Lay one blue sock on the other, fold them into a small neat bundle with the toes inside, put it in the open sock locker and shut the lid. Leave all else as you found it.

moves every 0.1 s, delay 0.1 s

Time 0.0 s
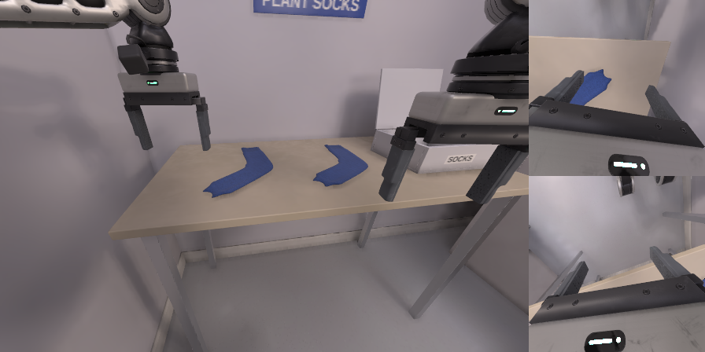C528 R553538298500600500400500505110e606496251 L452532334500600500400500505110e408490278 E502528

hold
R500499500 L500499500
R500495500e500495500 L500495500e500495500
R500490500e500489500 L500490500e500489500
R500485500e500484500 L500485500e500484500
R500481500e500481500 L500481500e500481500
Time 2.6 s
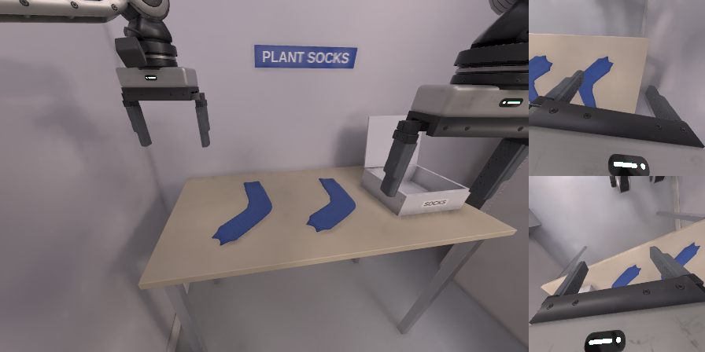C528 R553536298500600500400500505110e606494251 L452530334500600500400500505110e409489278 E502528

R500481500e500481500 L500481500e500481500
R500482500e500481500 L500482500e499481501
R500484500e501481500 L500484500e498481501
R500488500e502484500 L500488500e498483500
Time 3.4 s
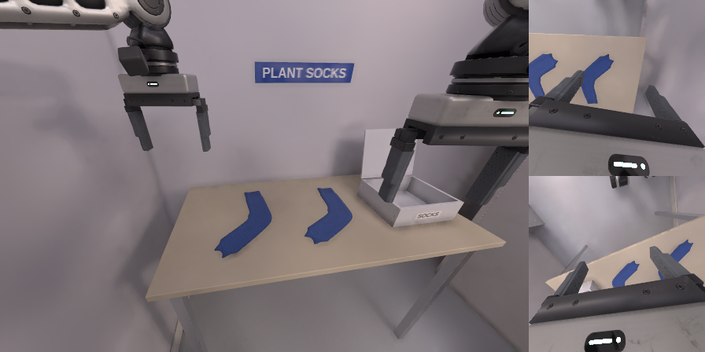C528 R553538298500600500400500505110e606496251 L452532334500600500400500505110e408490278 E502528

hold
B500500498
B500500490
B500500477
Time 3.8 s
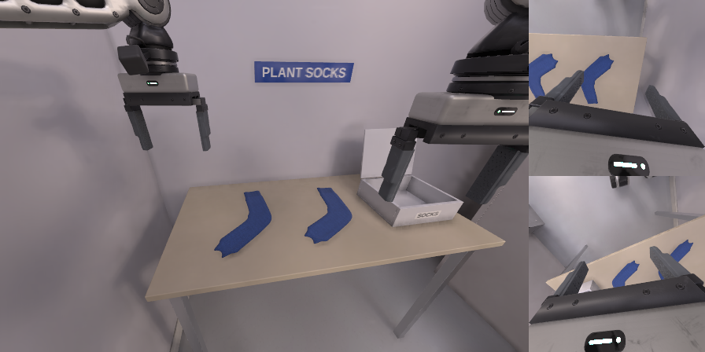C528 R553538298500600500400500505110e606496251 L452532334500600500400500505110e408490278 E502528

L501499500 B500500464
L502499500 B500500453
R501500499 B500500444
L501500500 B500500435
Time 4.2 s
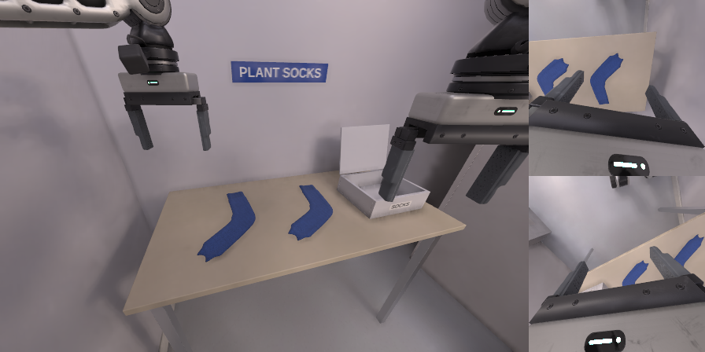C528 R553538298500600500400500505110e606496251 L453532334500600500400500505110e409490278 E502528

B500500429
R501500500 B500500424
B500500422
B500500422
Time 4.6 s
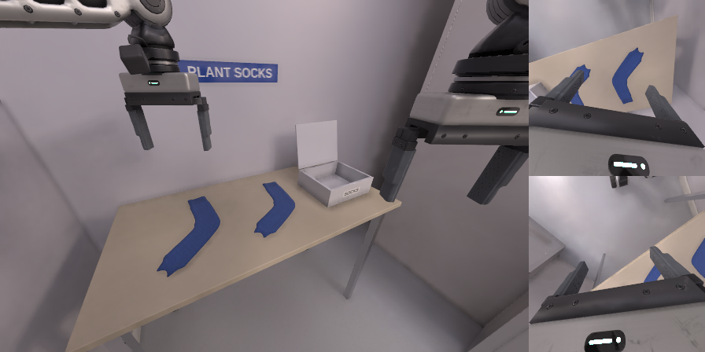C528 R554538298500600500400500505110e605496254 L453532334500600500400500505110e407490276 E502528

B500500424
L500500500 B500500428
B500500435
B500500443
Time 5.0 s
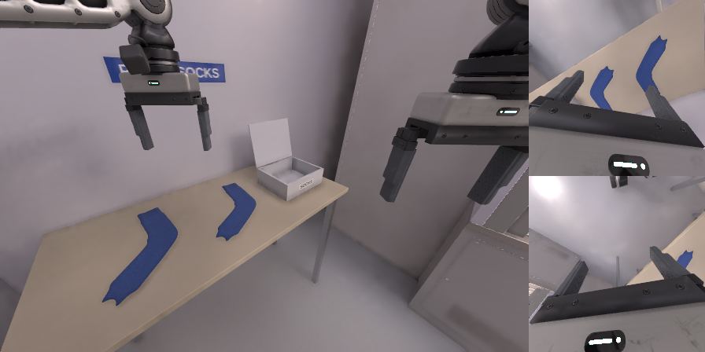C528 R554538298500600500400500505110e606496253 L453532334500600500400500505110e407490276 E502528

B500500453
R499499500 L499500500 B500500464
B500500476
L498500500 B500500489
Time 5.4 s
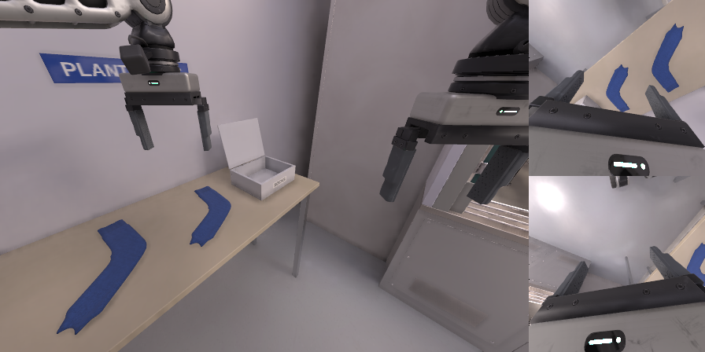C528 R554538298500600500400500505110e606496252 L453532334500600500400500505110e408490278 E502528

R499500501 B504500498
B513500501
B525500500
B537500500
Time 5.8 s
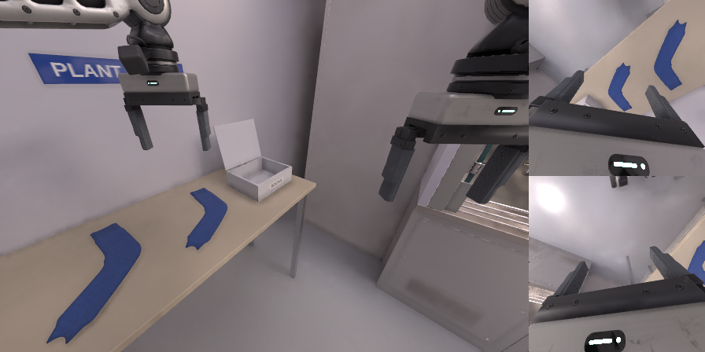C528 R553537298500600500400500505110e606496250 L452532334500600500400500505110e408491278 E502528

B547500500
B555500500
B560500500
B565500500
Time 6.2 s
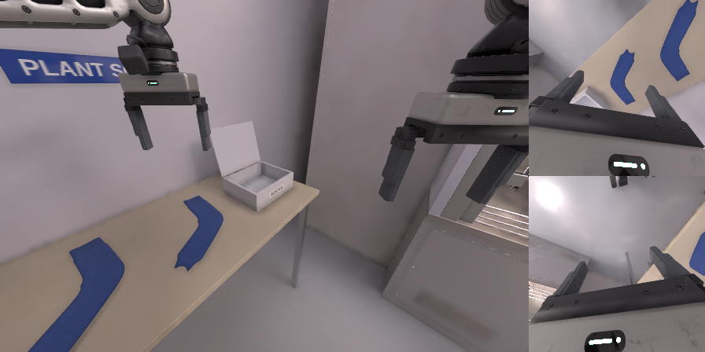C528 R553538298500600500400500505110e606496248 L452532334500600500400500505110e408490275 E502528

L500500500 B567500500
B567500500
B565500500
B562500500
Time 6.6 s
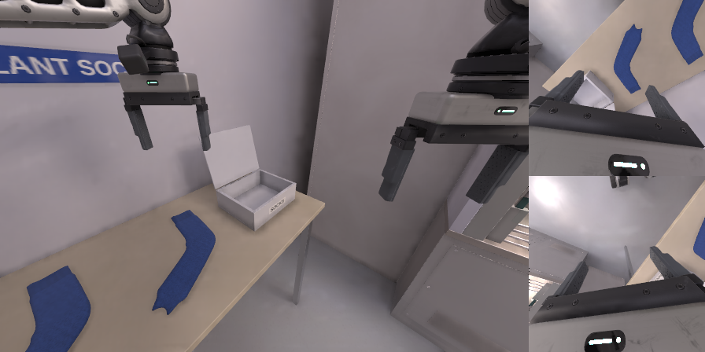C528 R553538298500600500400500505110e606496247 L452532334500600500400500505110e408490275 E502528

B556500500
B548500500
B539500500
B529500500
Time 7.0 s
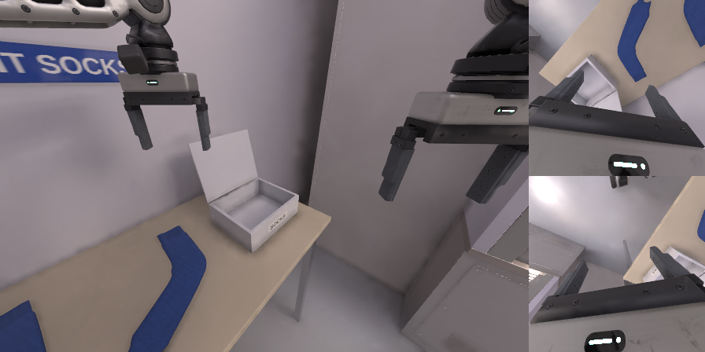C528 R553538298500600499400500505110e606496248 L452532334500600500400500505110e408490276 E502528

B518500500
hold
B500500503
B499500509
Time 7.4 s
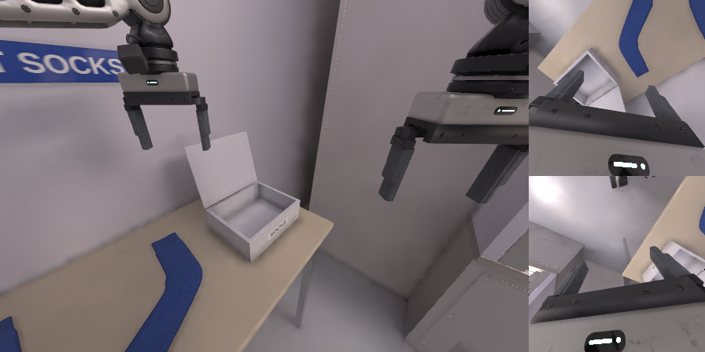C528 R553538298500600499400500505110e606496251 L452532334500600500400500505110e408490278 E502528

B500500517
B501500524
B501500530
L499500499 B500500536
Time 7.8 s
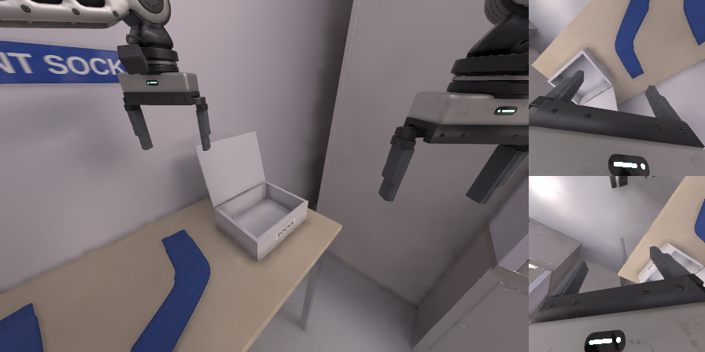C528 R553538298500600500400500505110e607496250 L452532334500600500400500505110e409490279 E502528

R499500500 B500500542
L499500500 B500500548
B500500553
B500500558
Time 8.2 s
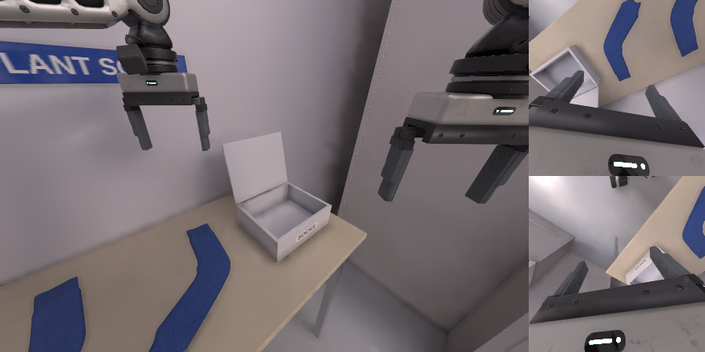C528 R553538298500600500400500505110e607496249 L452532334500600500400500505110e409490280 E502528

B500500563
B500500568
L499500500 B500500572
B500500575
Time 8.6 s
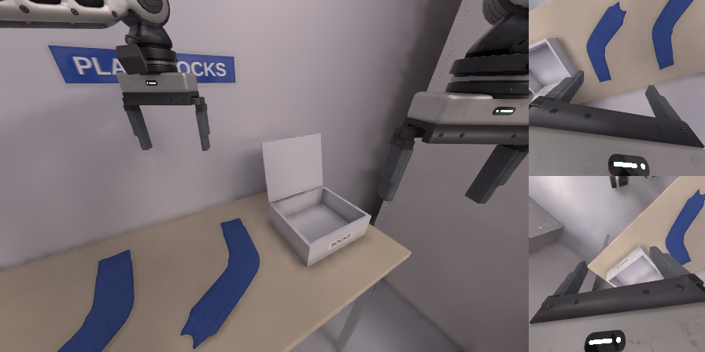C528 R553538298500600500400500505110e607496248 L452532334500600500400500505110e410490280 E502528

B500500578
B500500581
R499500500 B500500584
B500500585
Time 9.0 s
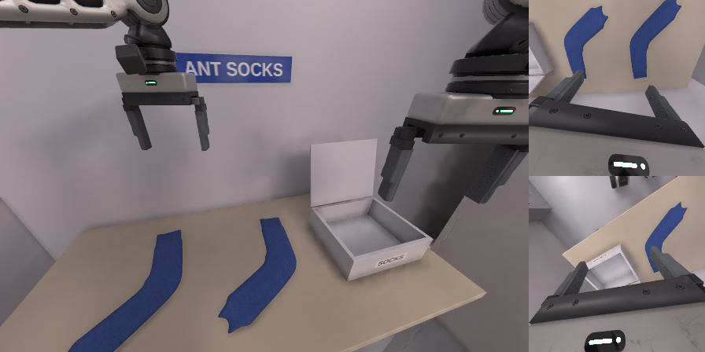C528 R553538298500600500400500505110e607496248 L452532334500600500400500505110e410491281 E502528

B500500586
B500500586
B500500586
B500500586
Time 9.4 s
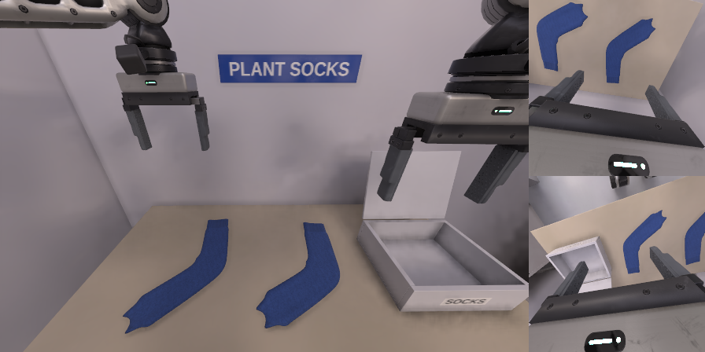C528 R553538298500600499400500505110e607496248 L452532334500600500400500505110e410491281 E502528

B500500585
B500500584
B500500581
B500500579
